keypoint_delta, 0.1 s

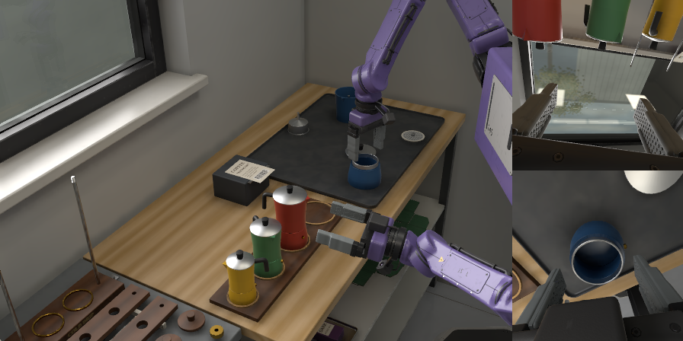R 261 834 1441, 0 100 0, 79 0 61, 86. L 118 761 1020, -92 -14 37, -37 0 -93, 94. Camera 940, -2 52 85, 100 5 0

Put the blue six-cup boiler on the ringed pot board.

R500520500500500500500500500 L500500500
